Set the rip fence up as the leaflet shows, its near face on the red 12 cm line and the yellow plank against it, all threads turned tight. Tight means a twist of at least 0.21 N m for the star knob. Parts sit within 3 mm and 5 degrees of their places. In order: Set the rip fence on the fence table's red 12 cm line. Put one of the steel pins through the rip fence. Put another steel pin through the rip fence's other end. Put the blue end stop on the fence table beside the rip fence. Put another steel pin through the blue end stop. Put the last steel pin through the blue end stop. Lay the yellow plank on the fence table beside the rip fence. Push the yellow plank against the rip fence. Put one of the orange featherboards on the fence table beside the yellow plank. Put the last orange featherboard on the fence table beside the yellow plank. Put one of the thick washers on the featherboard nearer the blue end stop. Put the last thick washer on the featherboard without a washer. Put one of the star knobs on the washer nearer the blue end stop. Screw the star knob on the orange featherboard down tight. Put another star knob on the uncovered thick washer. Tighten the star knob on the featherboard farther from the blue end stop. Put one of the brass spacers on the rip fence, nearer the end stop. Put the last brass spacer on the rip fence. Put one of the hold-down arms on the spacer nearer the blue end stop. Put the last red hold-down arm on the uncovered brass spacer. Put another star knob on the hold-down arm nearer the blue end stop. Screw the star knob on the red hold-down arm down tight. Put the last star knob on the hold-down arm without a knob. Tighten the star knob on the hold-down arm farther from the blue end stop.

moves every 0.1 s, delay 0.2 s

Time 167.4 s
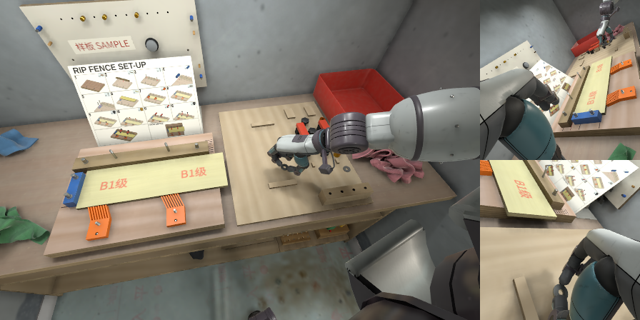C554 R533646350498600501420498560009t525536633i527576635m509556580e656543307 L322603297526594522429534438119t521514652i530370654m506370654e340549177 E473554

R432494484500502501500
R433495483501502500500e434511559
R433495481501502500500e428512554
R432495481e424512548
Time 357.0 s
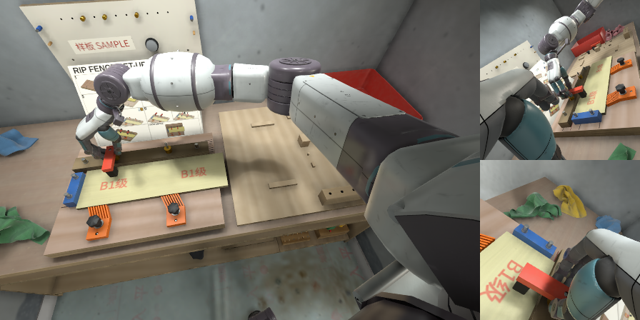C554 R393635358499600498402499478022t521538653i534581654m509581654e531574360 L322603297526594523429534438119t521514652i530370654m506370654e340549177 E473554

R500506500
R500506500
hold
hold
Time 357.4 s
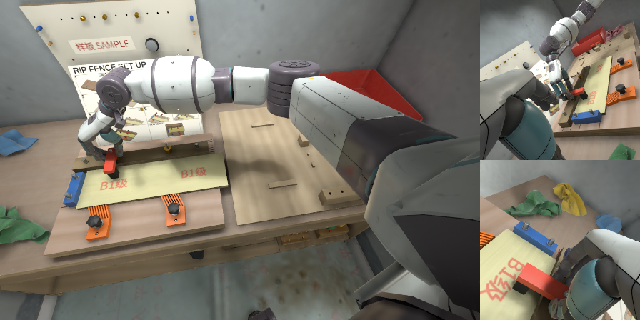C554 R393638358499600498402499479022t521538653i534581654m509581654e531575360 L322603297526594523429534438119t521514652i530370654m506370654e340549177 E473554

R500500500
hold
Rt502520494i499490497m499489496
Rt501507498i499497499m500496499
Rt500499500i500501500m500501500
hold
Ri500501500m500501500
Rt500500499m500501500
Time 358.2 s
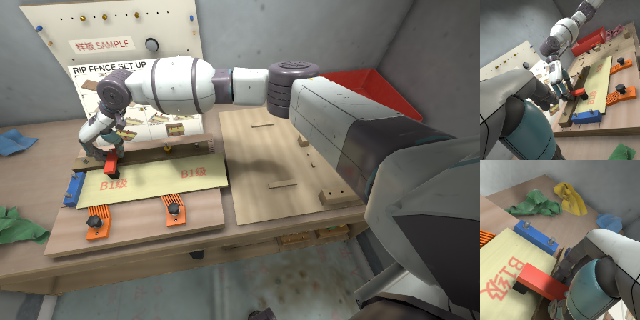C554 R393638358499600498402499479025t521537653i533582654m509581655e531576360 L322603297526594523429534438119t521514652i530370654m506370654e340549177 E473554

Rt500498500i500503500m500503500
Rt500491500i500507500m500507500
Rt500490500i500508500m500507500
Rt500493500i500504500m500503500
Rt501498500
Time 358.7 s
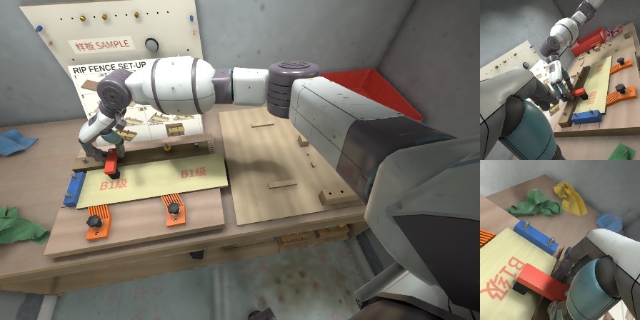C554 R393638358499600498402499479033t521533653i534586654m509586655e531576360 L322603297526594523429534438119t521514652i530370654m506370654e340549177 E473554

Ri500499500
R500498500
R500487500
R502475500t500498500i500502500m500503500e503486505
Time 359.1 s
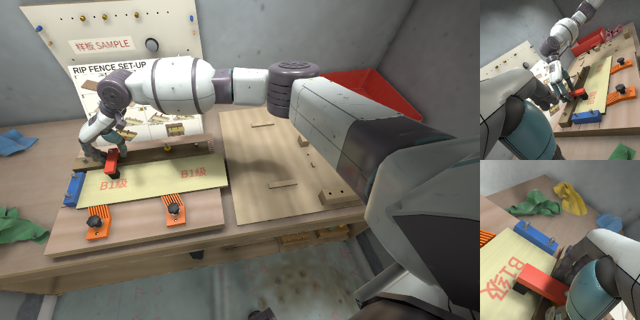C554 R393638358499600498402499479043t521527653i534590654m509589655e531576360 L322603297526594523429534438119t521514652i530370654m506370654e340549177 E473554

R509469501500502500500t500494500i500505500m500506500e511482507
R520471504500504500500t500491500i500509500m500509500e523483508
R538474508500508500500t500489500i500510500m500510500e541486509
R554478511499512500500t500489500i500511500m500511500e558487508
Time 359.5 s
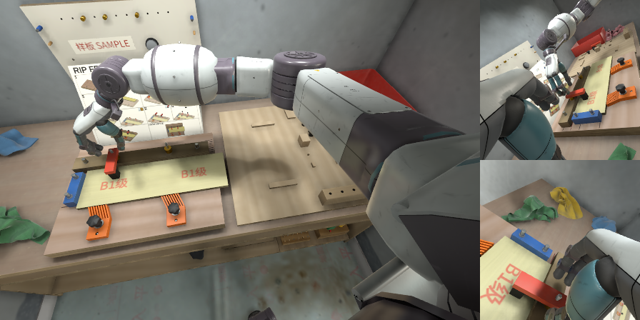C554 R394630358499600499402499481047t521524653i534592654m509592655e533571362 L322603297526594523430534438119t521514652i530370654m506370654e340549177 E473554

R562482512499515500500t500489500i500510500m500511499e566488504
R564486512500515500500t500489500i500511500m500511500e566490500
R565490512500515499500t500489500i500511500m500510500e566491495
R565494512499515499500t500489500i500511500m500510500e565492491
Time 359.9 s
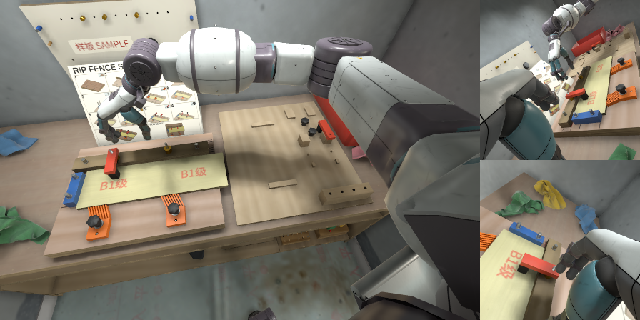C554 R418619363498600499400498500078t521509653i534607654m509608654e555565364 L322603297526594523430534438119t521514652i530370654m506370654e340549176 E473554

R564493513499515499500t500489500i500510500m500510500e563491487
R565496512499515499500t500492500i500507500m500508500e561492484
R565496513500515499500i500504500m500505500e560490481
R565497513500515499500e559490477
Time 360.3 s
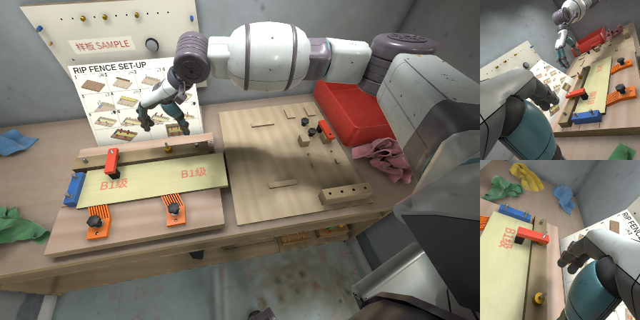C554 R446616368498600499403498523107t521495653i534622654m509621655e584562361 L322603297526594523430534438119t521514652i530370654m506370654e340549177 E473554

R564497512500515499500e557489473
R564499512500515499500e555488470
R564501512500515499500e552487468
R564501512499515499500e550486466
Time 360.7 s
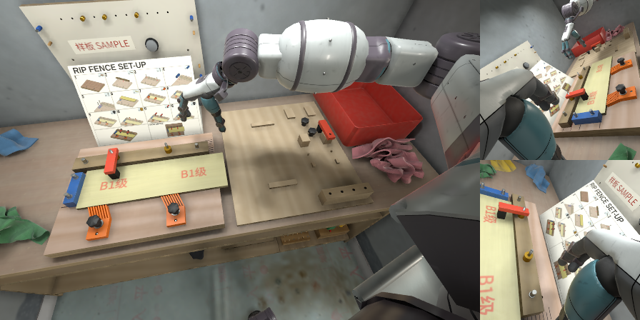C554 R474615373498600500410498544112t521492653i534624654m509624655e610557351 L322603297526594523430534438119t521514652i530370654m506370654e340549177 E473554

R564501513499515499500e547485464
R565502513500515499500e543484462
R565503512500515499500
R564503513500515499500
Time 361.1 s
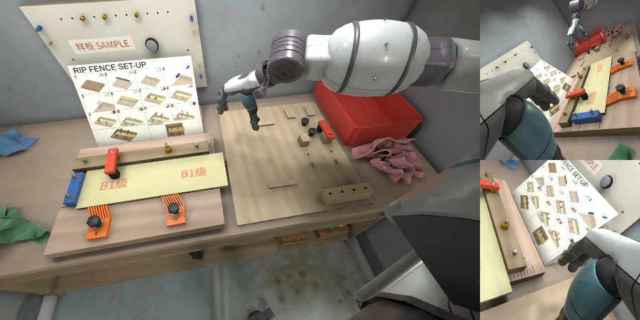C554 R502615379498600500423499563112t521492653i534624654m509624655e632551335 L322603297526594523430534438119t521514652i530370654m506370654e340549176 E473554

R564505512500515499500
R564506513500515499500
R564507513500515500500
R564508512500515500500
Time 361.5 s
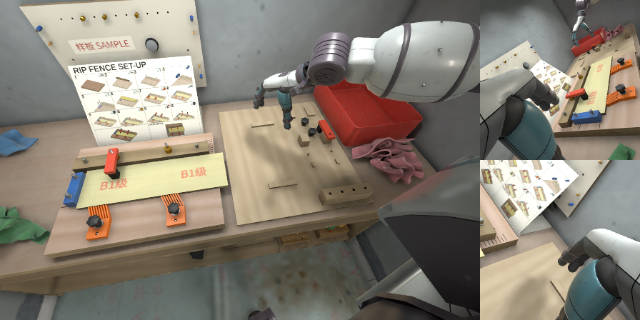C554 R530617384499600500439499579112t521492653i534624654m509624655e649544318 L322603297526594523430534438119t521514652i530370654m506370654e340549177 E473554

R564510512500515499500
R564513512500515499500e515488469
R563515513500515499500
R561518512500514499500
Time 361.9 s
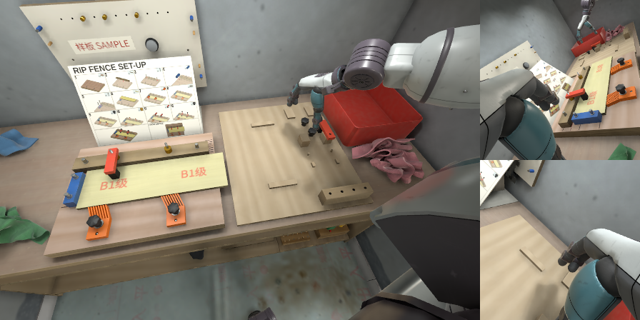C554 R554620389499600500456500590112t521492653i534624654m509624655e658536302 L322603297526594523430534438119t521514652i530370654m506370654e340549177 E473554

R554522511500513499500
R546527508500511499500
R529526506500507500500
R515522503500503500500
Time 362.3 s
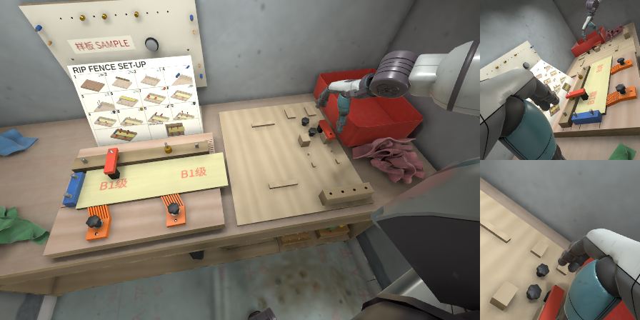C554 R583629394499600500477500597112t521492653i534624654m509624655e663531292 L322602297526594523429534438119t521514652i530370654m506370654e340549176 E473554

R505513501
hold
hold
hold
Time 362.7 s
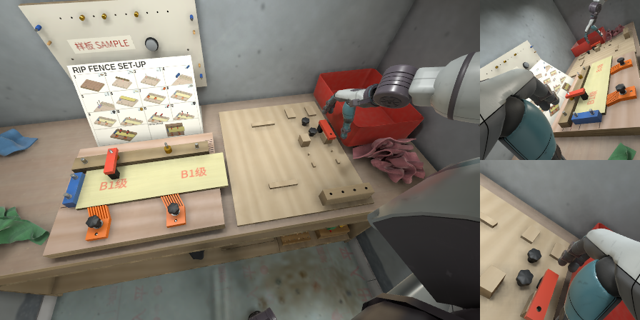C554 R589636395499600499482500598112t521492653i534624654m509624655e663531291 L322602296526594523429534438119t521514652i530370654m506370654e340549176 E473554

hold
hold
R500500501
hold
hold
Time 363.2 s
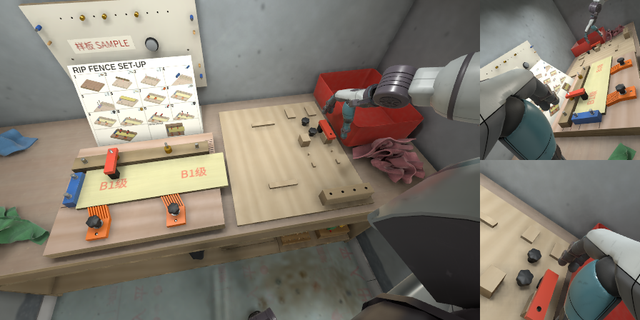C554 R589636395500600500482500598112t521492653i534624654m509624655e663531292 L322602296526594523429534438119t521514652i530370654m506370654e340549176 E473554

hold
R495507502500501500500
R491514505
R491519505500501499500
R494521504
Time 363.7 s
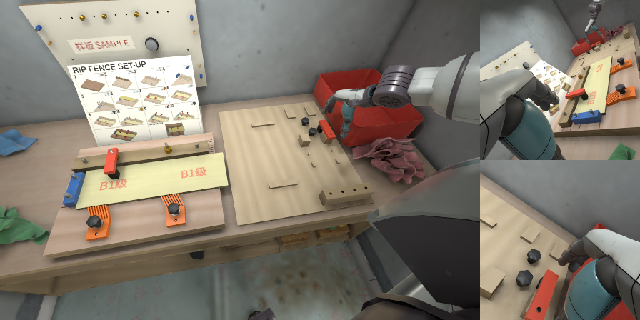C554 R589636395500600500482500598112t521492653i534624654m509624655e663531293 L322602297526594523429534438119t521514652i530370654m506370654e340549176 E473554

R497519501
R499515500
R500508500
hold
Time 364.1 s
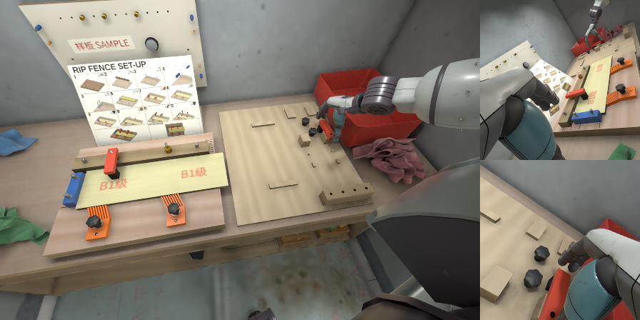C554 R585646397500600499483501599112t521492653i534624654m509624655e660535298 L322603296526594522429534438119t521514652i530370654m506370654e340549176 E473554

hold
Rt500502500i500498500m500498500
Rt500506500i500494500m500495500
Rt500509500i500491500m500492500
Rt500506500i500495500m500490500
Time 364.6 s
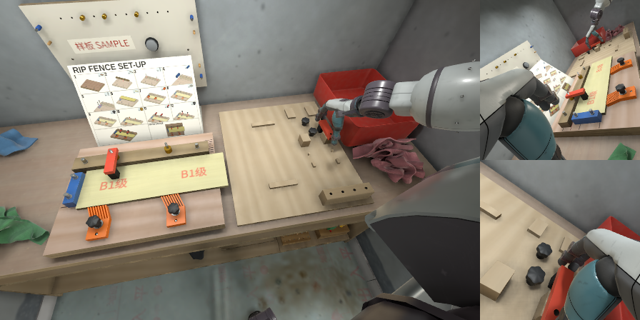C554 R585648397500600500483500599109t521494653i534623655m509623655e660536299 L322602296526594523429534438119t521514652i530370654m506370654e340549176 E473554

Rt500505500i500495500m500495500
Rt500501500i500499500m500501500
Rt500512501i500495501m500496500
Rt501524501i499490501m500490500
Rt501531500i499485501m500485499
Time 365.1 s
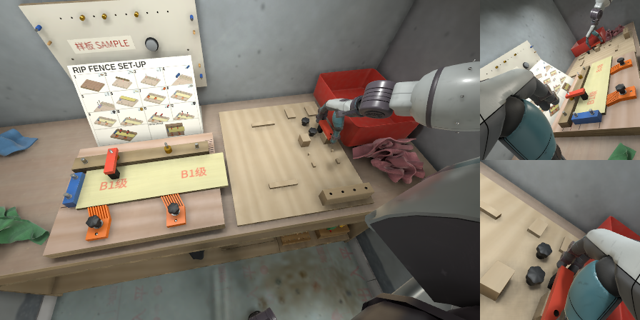C554 R585648397500600500483500599096t521500653i534615654m509616655e660536299 L322602296526594523429534438119t521514652i530370654m506370654e340549176 E473554

hold
Rt501529499i499484501m499485499
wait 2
R500487500
R500475500
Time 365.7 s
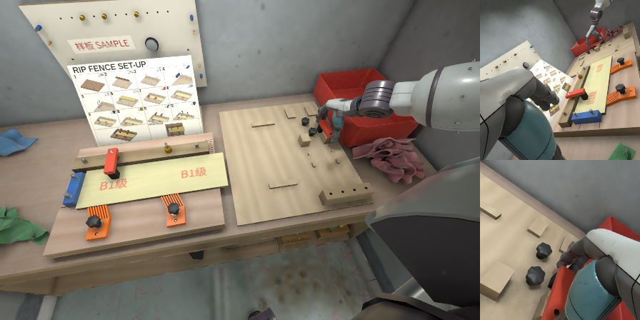C554 R585648397500600500483500599092t521503654i534615655m509615655e660536299 L322602296526594523429534438119t521514652i530370654m506370654e340549176 E473554

R499471500
R497474498500498500500
R486478496500491500500e502499495
R472482494500483500500e500503500
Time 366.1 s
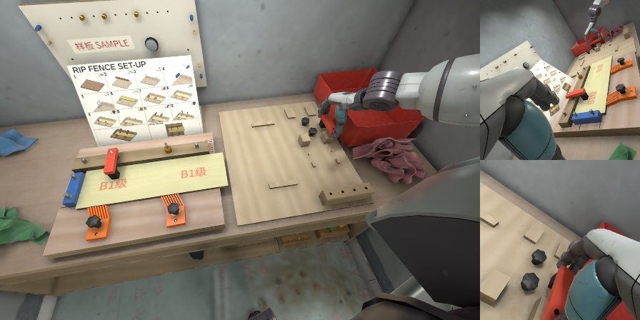C554 R585641397500600500483500599092t521503654i534615655m509615655e661533296 L322602296526594523429534438119t521514652i530370654m506370654e340549176 E473554

R458485491500475500500
R450490487499469500500
R447488488500467501500
R447491487499467501500
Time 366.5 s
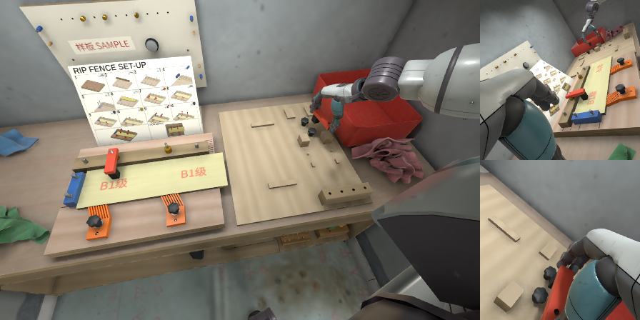C554 R574632395501600500461500592092t521503654i534615655m509615655e661534296 L322603297526594522430534438119t521514652i530370654m506370654e340549177 E473554

R447493486499467501500
R446493487499467501500
R446494488499467501500
R446495487499467500500
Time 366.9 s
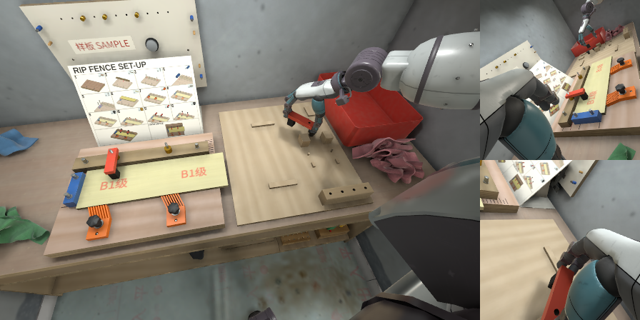C554 R552628389500600500422500562092t521503654i534615655m509615655e657538305 L322603297526594523429534438119t521514652i530370654m506370654e340549177 E473554

R446496487500467500500e471518539
R445496487499467501500
R446495487499467500500
R446497486499467500500
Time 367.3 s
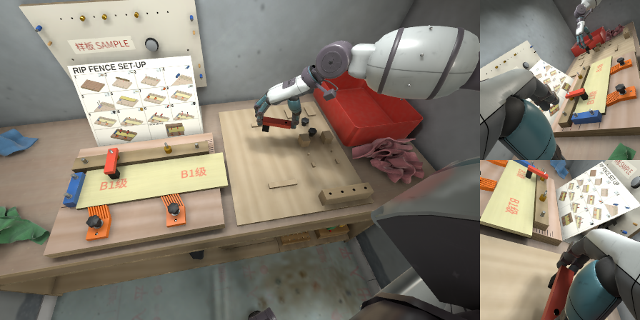C554 R531626384501600500403501524092t521503654i534615655m509615655e646546321 L322603297526594522429534438119t521514652i530370654m506370654e340549176 E473554

R446498487499467500500
R446498488500467500500
R446498487500467500500e441516539
R446498486500468500500e436512537
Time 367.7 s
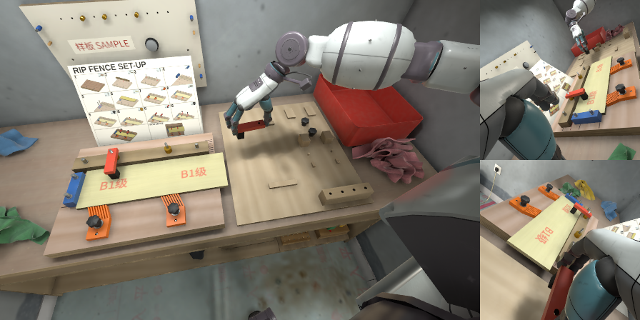C554 R505624377500600499405500468092t521503654i534615655m509615655e628555339 L322603297526594522429534438119t521514652i530370654m506370654e340549176 E473554

R446498487500468500500e432511533
R446500487500467499500e427511529
R446500486500467499500e424509525
R446501486500468499500e422507520
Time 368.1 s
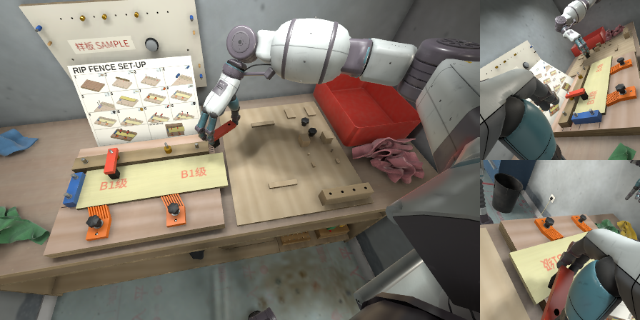C554 R482624372500600500432500427092t521503654i534615655m509615655e601562355 L322603297526594522429534438119t521514652i530370654m506370654e340549176 E473554

R446502487500468500500e421504515
R447502487500468500500e420501510
R451505487501469499500e423501504
R455506488501473499500e431500499
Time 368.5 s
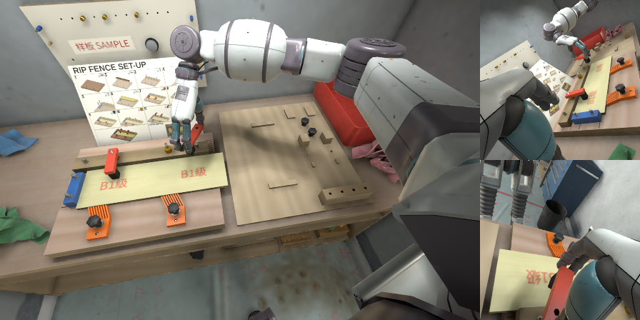C554 R459624366500600499475499403092t521503654i534615655m509615655e567565363 L322603297526594522429534438119t521514652i530370654m506370654e340549177 E473554

R466509491501480500500e448501496
R479511495501487500500e467502496
R491509498501494500500
R498506499
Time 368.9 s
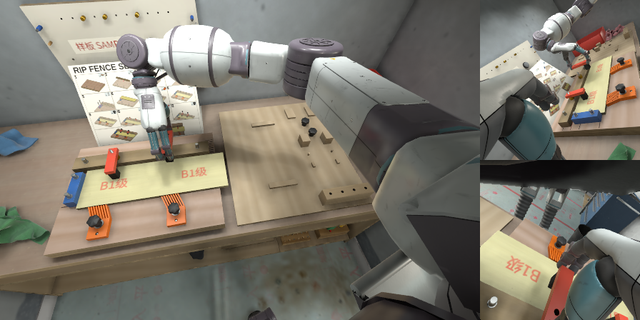C554 R441627361501600499515499401092t521503654i534615655m509615655e539565364 L322603297526594522429534438119t521514652i530370654m506370654e341549177 E473554

R501502501
hold
R500500500500500500500
hold
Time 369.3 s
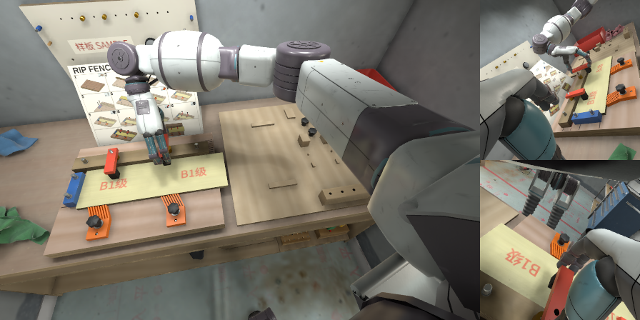C554 R438629360501600500520500402092t521503654i534615655m509615655e534566363 L322603297526594523429534438119t521514652i530370654m506370654e340549176 E473554

R500501500
R501502500
R501504500501500501500
R500506500
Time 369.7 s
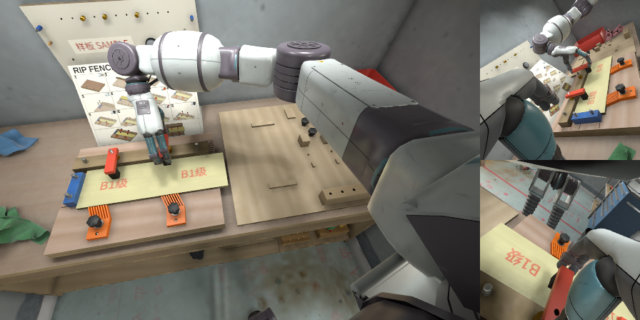C554 R438630360501600500520500402092t521503654i534615655m509615655e534566363 L322603297526594523430534438119t521514652i530370654m506370654e340549176 E473554

R500506500
R500506500
R500506500
R500506500
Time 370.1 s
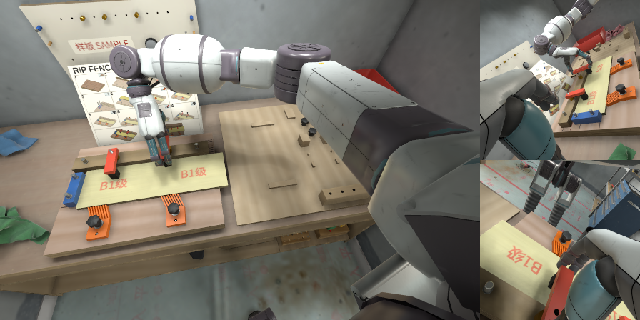C554 R438632360500600501521501402092t521503654i534615655m509615655e534567363 L322603297526594523429534438119t521514652i530370654m506370654e340549176 E473554

R500505500
R500505500
R500506500
R500506500
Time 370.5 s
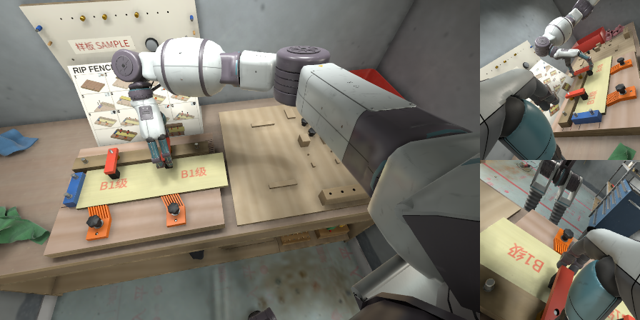C554 R438634360500600501520501402092t521503654i534615655m509615655e534569362 L322603297526594523429534438119t521514652i530370654m506370654e340549176 E473554

R500505500
R500505500
R500505500
R500504500
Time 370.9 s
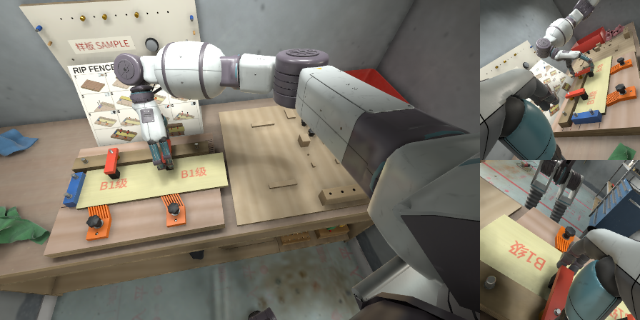C554 R438637360500600501520501402092t521503654i534615655m509615655e534570362 L322603297526594523429534438119t521514652i530370654m506370654e340549176 E473554

hold
Rt500529499m501485499
hold
Rt500522500i499488501m500489500
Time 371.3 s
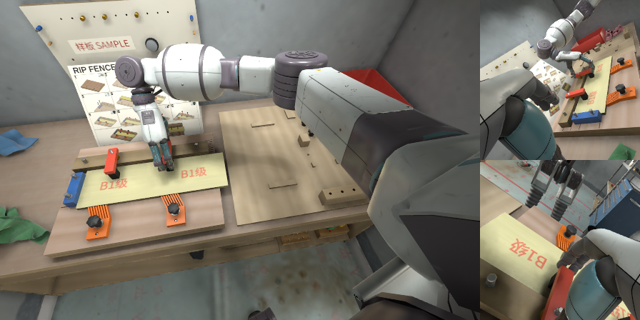C554 R438638360500600501520501402092t521503654i534615655m509615655e534571362 L322603297526594523429534438119t521514652i530370654m506370654e340549176 E473554

Rt500507500i500496500m499496500
Rt501500500i500501500m499500500
Rt501500500m500501500
Rt501500500i500501500m500501500
Rt500500501i500501500m500501500
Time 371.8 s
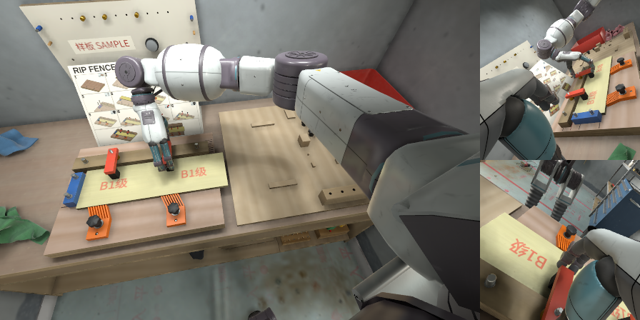C554 R438638360500600501520501402095t521501653i534616655m509617655e534571362 L322603297526594523429534438119t521514652i530370654m506370654e340549177 E473554

Rt500498500i500503500m500503500
Rt500493500i500507500m500507500
Rt500492500
hold
R500498500
R500488500e501491502
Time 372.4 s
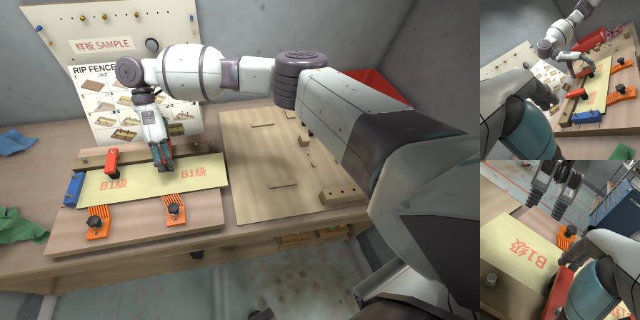C554 R438638360500600501520501402107t521495654i534623655m509622655e534571362 L322603297526594523429534438119t521514652i530370654m506370654e340549176 E473554

R501478500i500498500m500498500e503487504
R505475502500502500500t500504500i500495500m500495500e508488504
R514482505500505500500t500507500i500492500m500492500e518493504
R530486514500512500500t500509500i500490500m500490500e539494505
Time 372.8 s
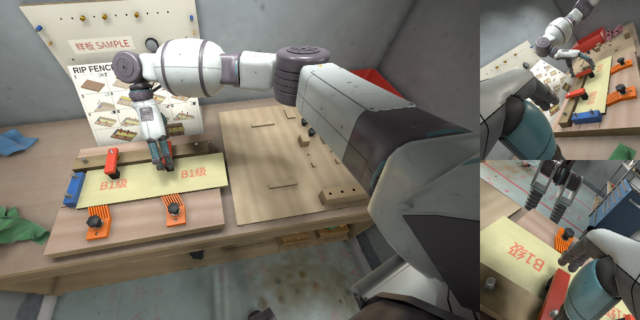C554 R438635360500600501520501402112t521492653i534624655m509624655e535568362 L322603297526594523429534438119t521514652i530370654m506370654e340549176 E473554

R547491521499519500500t500509499i500490500m500490500e558496504
R558495525499523500500t500510500i500490500m500489500e571498501
R562497527499524500500t500510500i500490500m500489500e574498496
R562499526499525500500t500510500i500490500m500489500e573498491
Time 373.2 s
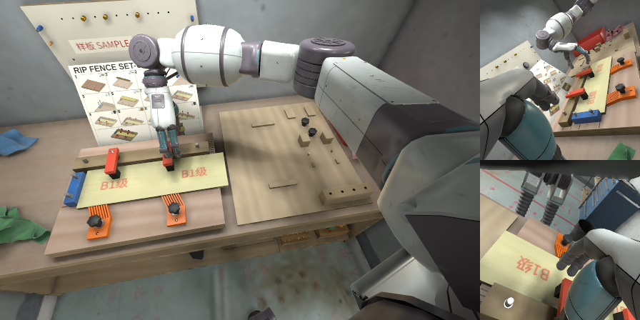C554 R450627366501600501504501400089t521502654i534612655m509612655e551565365 L322603297526594523430535438119t521514652i530370654m506370654e341549177 E473554

R561500526499525500500t500509500i500489500m500490500e571496486
R560501526500524500500t500509500i500489500m500490500e567495482
R561504526500524500500t500509500i500495500m500495500e564494479
R561504527500525500500t500509500i500495500m500495500e560493477
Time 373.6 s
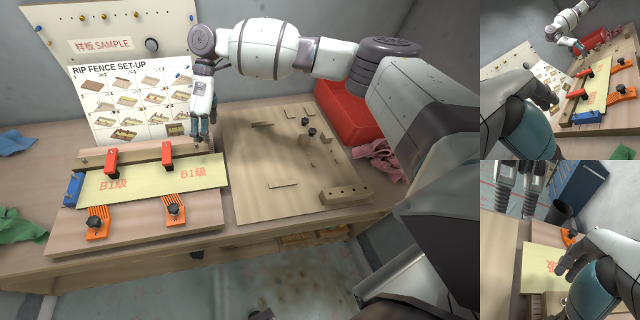C554 R476626377501600500467501406064t521515653i534598655m509598655e581564361 L322603297526594523429534438119t521514652i530370654m506370654e340549176 E473554

R561504527500525501500t500500499m500498500e557492475
R561505526500524501500t501508499i499492499m500493499e552491473
R561506526500524500500t500502500i500498500m500498500e548490472
R561505526500524500500t500501500i500499500e543488473
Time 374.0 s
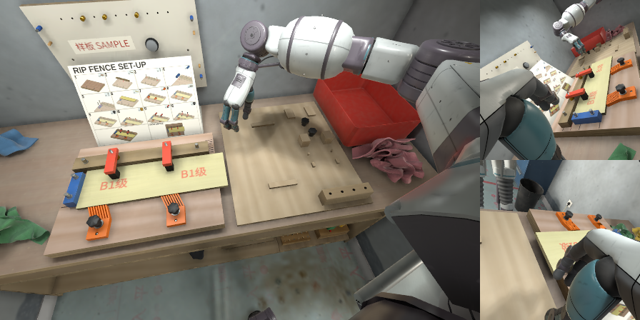C554 R502628388501600500435501424047t521524653i534590655m509591655e608561351 L322603297526594523430534438119t521514652i530370654m506370654e340549176 E473554

R561507526500524500500t500509499i500497500m500496499
R560508526500525500500t500501500i500501500m501500500
R560509526500525500500m500501500
R561510526500524500500
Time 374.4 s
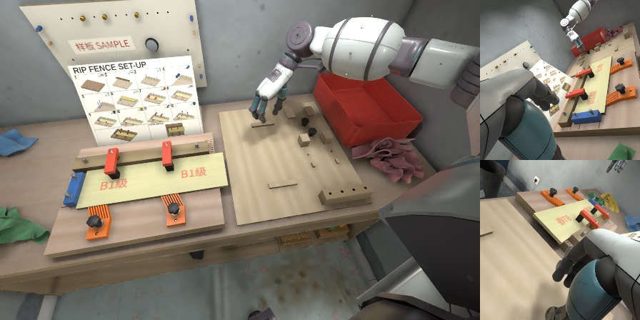C554 R529631400501600500412500452039t522528653i533586654m509588654e627556339 L322603297526594523430534438119t521514652i530370654m506370654e340549177 E473554

R560511525501523500500
R555513524501522500500e519489481
R548514521501520500500
R535514515501515500500
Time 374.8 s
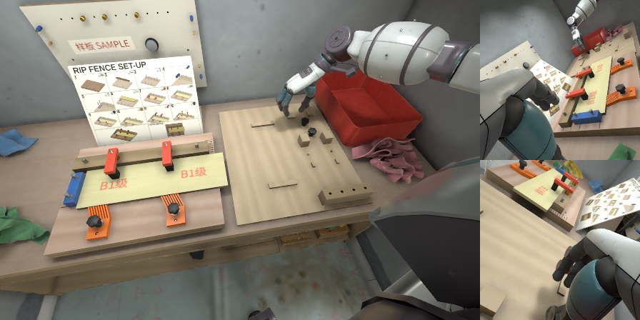C554 R555635411500600499401500487040t522528653i533588655m509589654e639553329 L322603297526594523430534438119t521514652i530370654m506370654e340549176 E473554

R522515509500509499500
R510509505500504499500
R502503502
hold
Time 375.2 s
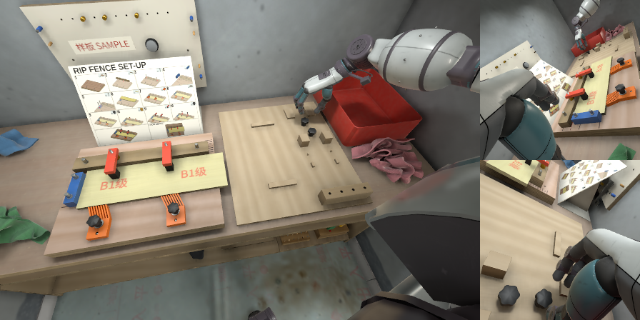C554 R571641418500600499401500510041t522528653i533588655m509589654e643551325 L322603297526594523429534438119t521514652i530370654m506370654e340549177 E473554

hold
hold
hold
R496506496
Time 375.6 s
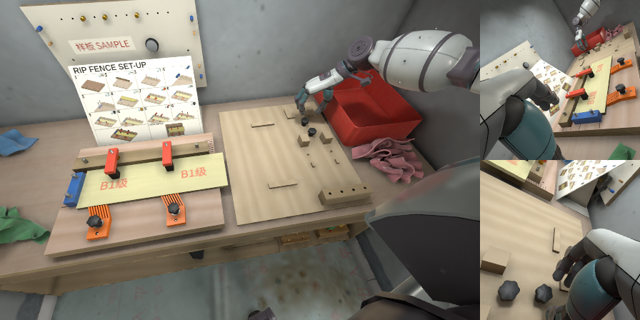C554 R572642418500600499401501511041t522528653i533588655m509589654e643552324 L322603297526594523429534438119t521514652i530370654m506370654e340549177 E473554

R492513493
R492519493
R495521496
R497519498501500501500
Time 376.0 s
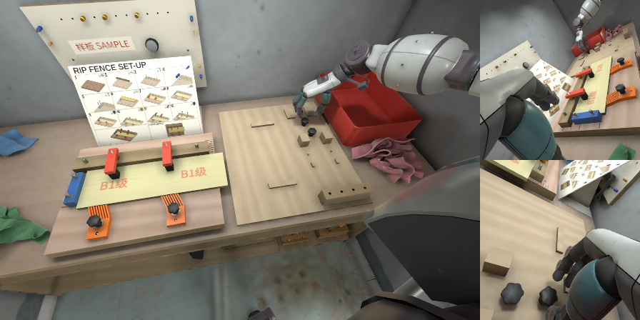C554 R570646417501600499401501511041t522528653i533588655m509589654e643552324 L322603297526594523429534438119t521514652i530370654m506370654e340549177 E473554

R499515499
R500508499
hold
hold
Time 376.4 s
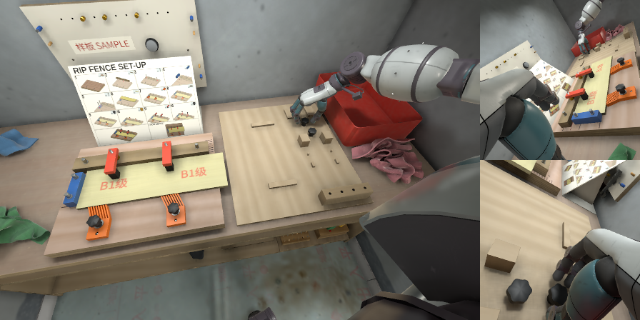C554 R569653416500600500401500511041t522528653i533588655m509589654e642555325 L322603297526594523429534438119t521514652i530370654m506370654e340549177 E473554

R500500500t500501500i500499500m500499500
Rt500505500i500495500m500495500
Rt500508500i500492500m500492500
Rt500510500i500490500m500490500
Rt500502500i500499500m500499500
